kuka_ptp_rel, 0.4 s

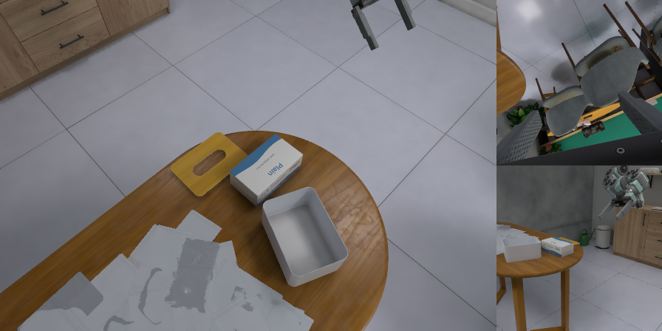R joints -64 2 20 29 -12 -35 -100, 617 274 301, 80 -11 -59, 25 95 16, 110. Torso joints 467. Camera 925 -554 896, -39 37 -84, 69 72 0

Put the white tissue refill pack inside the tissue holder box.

PTP_REL {A1 5.58, A2 0.54, A3 -4.98, A4 -0.78, A5 -7.98, A6 -0.01, A7 19.27}
